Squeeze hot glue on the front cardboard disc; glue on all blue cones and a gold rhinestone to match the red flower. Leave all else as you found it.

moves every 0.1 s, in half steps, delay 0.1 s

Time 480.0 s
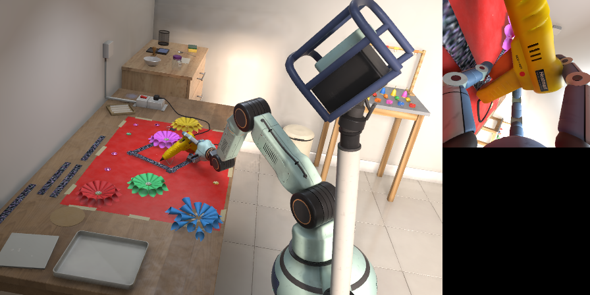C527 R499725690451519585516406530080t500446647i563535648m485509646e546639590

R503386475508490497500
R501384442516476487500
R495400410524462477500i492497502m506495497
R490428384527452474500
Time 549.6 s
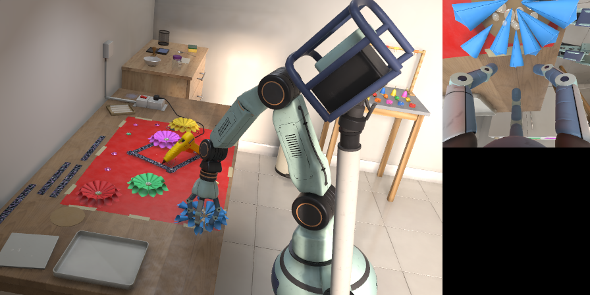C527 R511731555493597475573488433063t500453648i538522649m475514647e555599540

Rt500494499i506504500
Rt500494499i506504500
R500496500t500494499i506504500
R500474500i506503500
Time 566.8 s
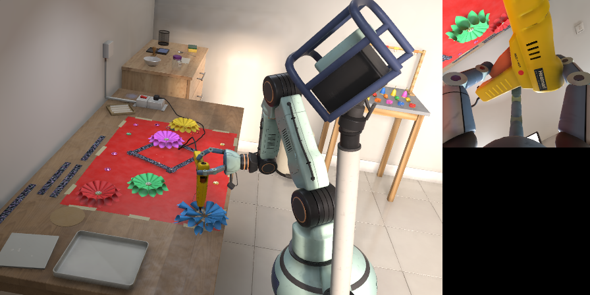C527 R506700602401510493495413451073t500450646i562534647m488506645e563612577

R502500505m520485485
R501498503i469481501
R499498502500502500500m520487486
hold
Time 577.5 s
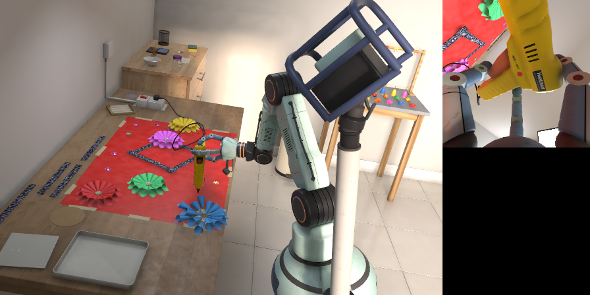C527 R504698637407516532476406477076t500447646i563534647m489508644e562612576

R493496648478566517500
R495500647473568524500
R495512638468570532500
R489530620464566537500
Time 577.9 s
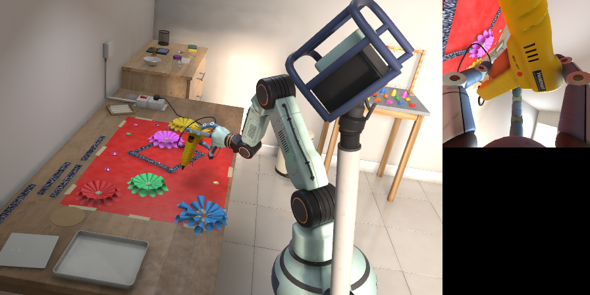C527 R503698670430513570486401504077t500447646i563534647m489508644e555618579

R475568591466554536500
R464598563471540529500
R473602535482524519500
R493582508
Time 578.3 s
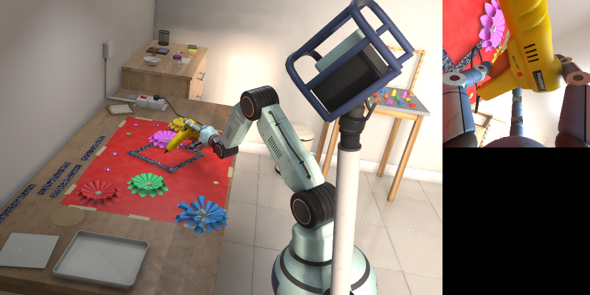C527 R498715689455518587515405527077t500447646i563534647m489508644e545635586

R501556498
R502534501
R500516500
R500510500
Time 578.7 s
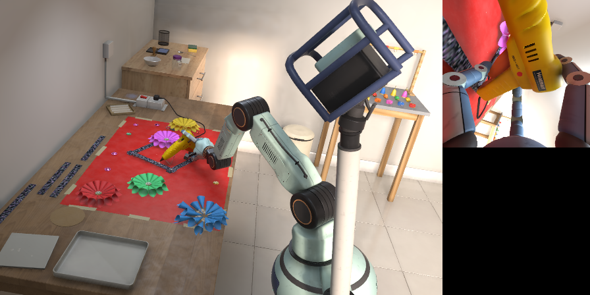C527 R498725689456518588516405527077t500446646i563534647m489508644e543641589

hold
hold
hold
Rt500492499i503502499m498501499
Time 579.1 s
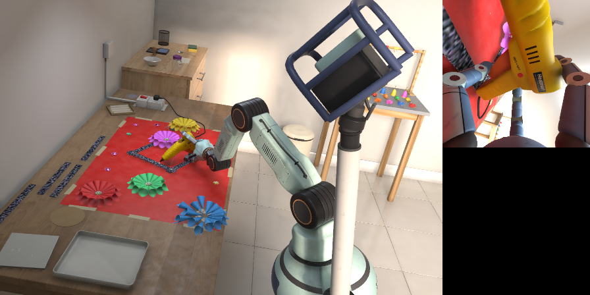C527 R498726689456518588517405527077t500447646i562535647m488509645e543642589

Ri506504498
Rt500491499m497501500
Rt500495500i505503499m498502500
R500502500t500500501m497501500
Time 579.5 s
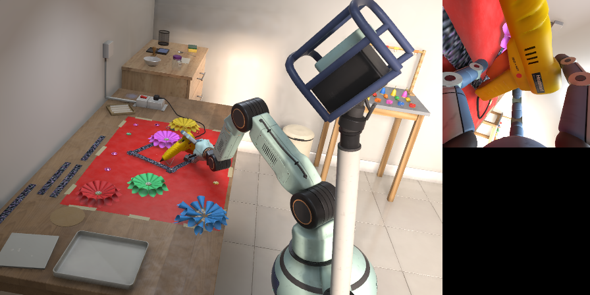C527 R498726689456518588517405527090t500437645i568539646m486510644e543642589

Rt500504501i503502499m497501500
Ri503502499m495501501
Rt500503500i504502498m495502501
Rt500502500i503502499m495502502
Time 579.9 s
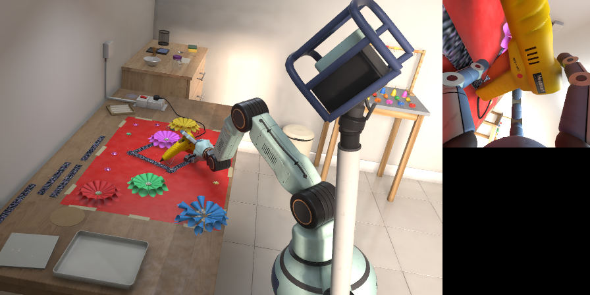C527 R498726689456518588517405528093t500441646i571541645m481511645e543642589

Ri503502499m495502501
Rm495502501
Ri502501499m495502500
R501500498i502501499m495503500
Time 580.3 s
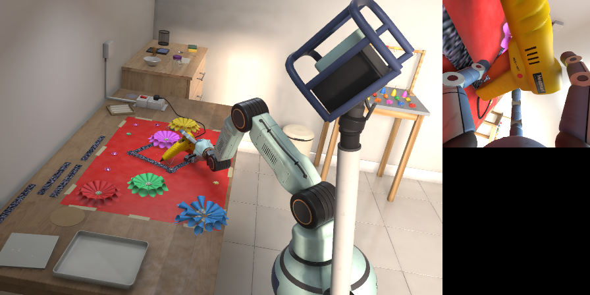C527 R498726689456518588517405528098t500442646i574543644m476514646e543642589

R506500491m496502500
R509498482m498501501
R517496468m499501501
R522494455
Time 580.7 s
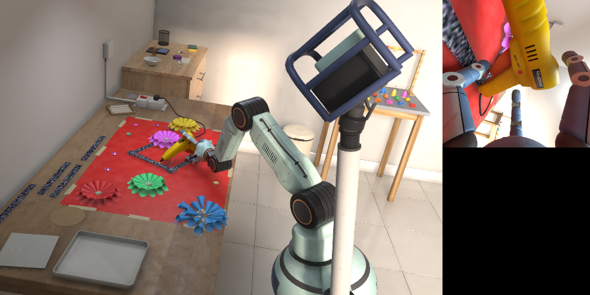C527 R501726685456518588517405528102t500442646i575543643m472516647e543639588

R529486443
R530482441
R520486461
hold
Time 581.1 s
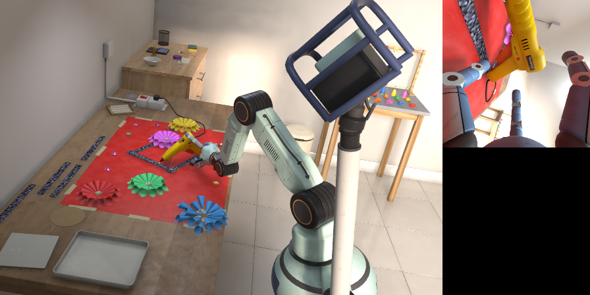C527 R506723674456518588517405528102t500442646i575544643m472516647e544632584

hold
hold
R463490485501492496500t500495500i483490503m479512500
R422478469505486493500t500483500i489494504m463521500
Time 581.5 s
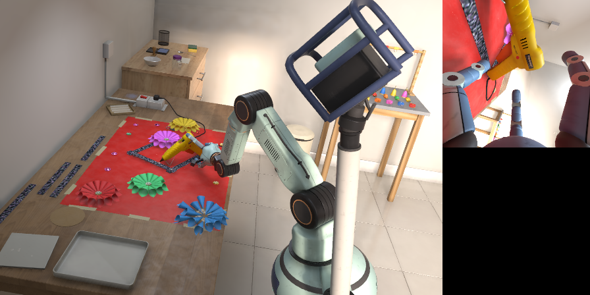C527 R503722673454518587515405527103t500441646i573542644m469518647e543632583

R390470452506480491500t500476500i498499503m460523499
R374464439506476491500t500481500
R372456427504474491500t500491500
R386456424497478492500t500498500
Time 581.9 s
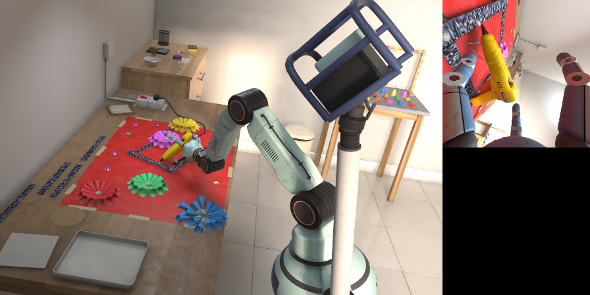C527 R477714660441518579504403525142t500418647i571541647m431540647e537628573

R442458436471496502500
R508468452442518511500
R557494448424534517500
R579520430418540517500
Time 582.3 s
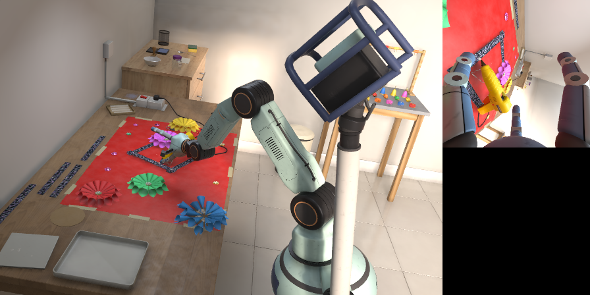C527 R474709647446542573515419557142t500418647i571541647m430541646e542614560

R583522404423532504500
R578508385434518489500
R577490371442504479500
R577484367448496475500
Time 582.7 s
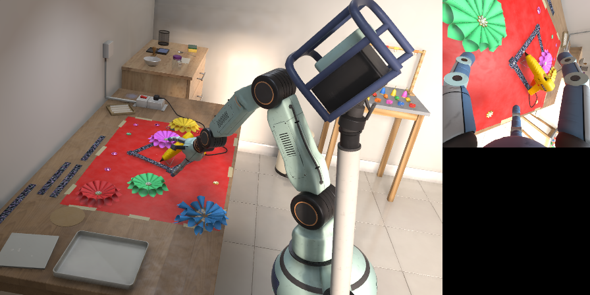C527 R492712622460576551524455586142t500418647i571541647m430541646e556599545

R582508375451494472500
R583540383449498471500
R570560388446512479500
R554564392443526486500
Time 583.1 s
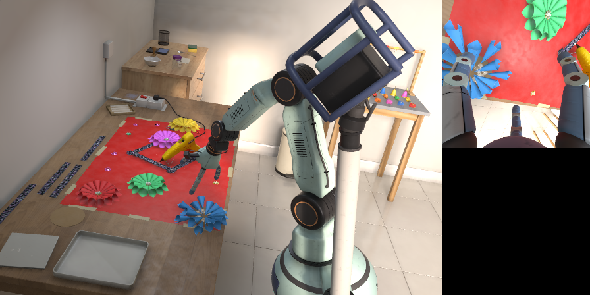C527 R509718594475595518521487597142t500418647i571541647m430541646e564594538

R535552417454526492500
R519536447469520496500
R508518475484512498500
R503506493
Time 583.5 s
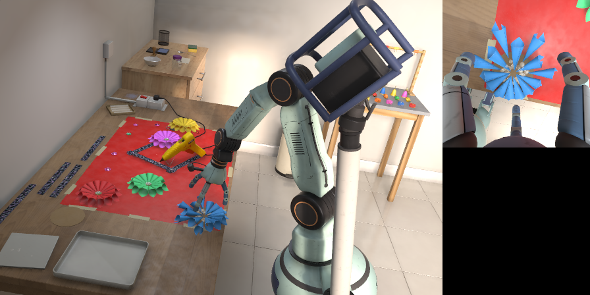C527 R514726580479598498535510593142t500418647i571541647m430541646e561596540

hold
hold
hold
R457500511
R415500520
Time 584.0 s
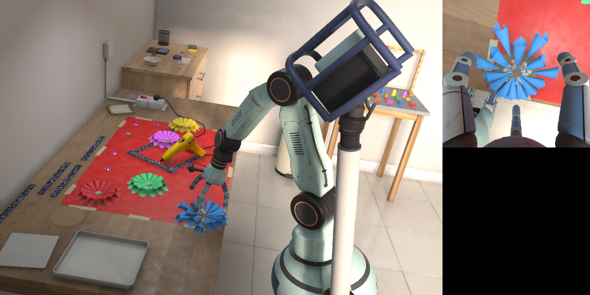C527 R513726580480598497536510593142t500418647i571541647m430541646e559597541

R399504522
R401508523
R402508524499500502500
R401510523
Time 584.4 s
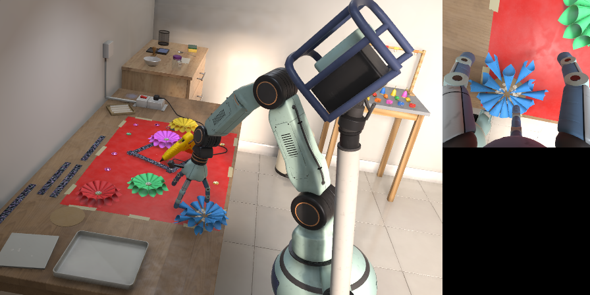C527 R492727585480598497535510593142t500418647i571541647m430541646e548604547

R399514522
R408518519
R446524511
R487526501
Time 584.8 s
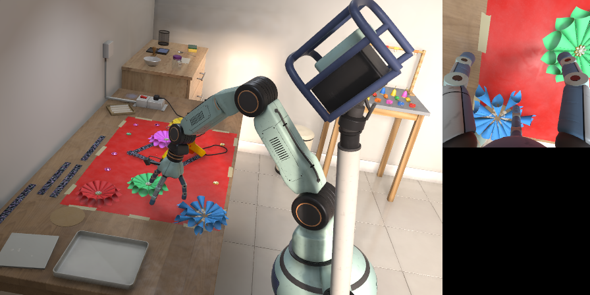C527 R471731590480598497535510593142t500418647i571541647m430541646e537614552

R508520497
R513512494
R517506494
R523502490
